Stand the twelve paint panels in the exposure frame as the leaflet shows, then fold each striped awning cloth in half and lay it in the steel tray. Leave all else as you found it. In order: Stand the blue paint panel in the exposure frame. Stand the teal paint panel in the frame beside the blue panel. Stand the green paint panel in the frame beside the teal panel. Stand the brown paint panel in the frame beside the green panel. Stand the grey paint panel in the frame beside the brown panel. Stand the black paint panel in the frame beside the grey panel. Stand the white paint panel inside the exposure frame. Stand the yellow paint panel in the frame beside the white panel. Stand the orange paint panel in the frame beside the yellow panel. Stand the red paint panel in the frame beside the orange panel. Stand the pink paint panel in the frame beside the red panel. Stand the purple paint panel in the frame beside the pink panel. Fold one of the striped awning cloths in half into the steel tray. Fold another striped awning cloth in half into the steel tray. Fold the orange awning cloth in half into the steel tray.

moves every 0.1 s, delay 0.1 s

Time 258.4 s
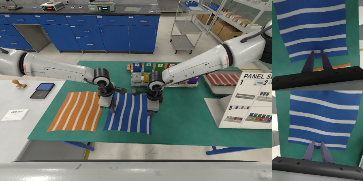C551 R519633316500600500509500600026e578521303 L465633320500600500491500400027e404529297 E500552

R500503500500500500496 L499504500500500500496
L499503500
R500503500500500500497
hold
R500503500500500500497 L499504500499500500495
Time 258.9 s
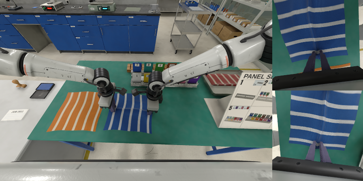C551 R519633315500600500509500600017e578521303 L465633320500600500491500400019e404529297 E500552

hold
R500503500499500500496 L499504500500500500496
hold
R500503501500500500497 L499504500500500500497
hold
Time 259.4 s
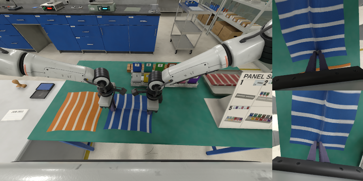C551 R519633315500600500509500600011e578521303 L465633320500600500491500400011e404529297 E500552

R500504500500500501495 L499504500499500500495
hold
R500503500500500500500 L499504500500500500500
L499505500
hold
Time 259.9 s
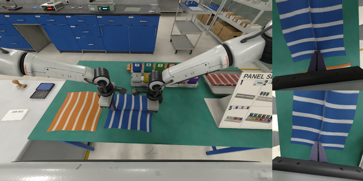C551 R519633316500600500509500600002e578521303 L465633320500600500491500400002e404529297 E500552

hold
R500500500 L499501500
R500496500 L499498500
R500490501 L500492500
R501486500 L500486500
R501484500 L500483500
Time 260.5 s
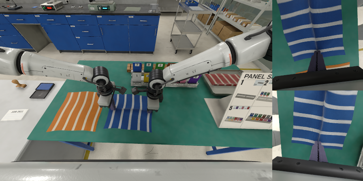C551 R519630315500600500509500600002e579520302 L465631320500600500491500400002e403528297 E500552

R500483500 L500483499
R500483500 L499483500
R500482500 L500483500
R500483500 L500482500
R500483500 L500482500
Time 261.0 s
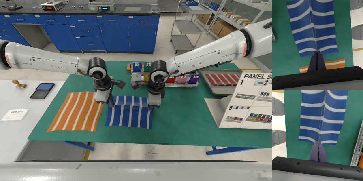C551 R519621315500600500509500600002e581515301 L465621320500600500491500400002e401524295 E500552

R500483499499500500500 L500483500
R501483500 L500483500
R500482500 L500483500
R500483500e502488495 L499483500e499489497
R500483500 L500483500
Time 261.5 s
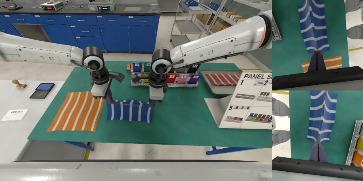C551 R519611315500600500509500600002e583510298 L465612320500600500491500400002e399519293 E500552

R500483500 L500482500
R500482500 L500483500
R500483500 L500483500
R500484500 L500484500
R500485500 L500485500
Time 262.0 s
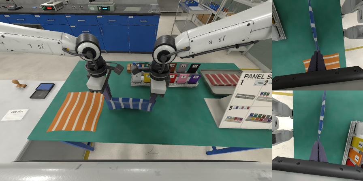C551 R519602315500600500509500600002e585505296 L465602320500600500491500400002e399514291 E500552

R500488500 L500488500499500500500
R500492500 L500492500
R500496500 L500496500
hold
hold
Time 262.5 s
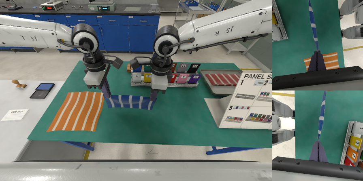C551 R519597315500600500509500600002e586502294 L465597320500600499491499400002e398512290 E500552

hold
hold
R500499500 L500499500
R500495500 L500494500501501500500
R500488500501500500500 L500488501
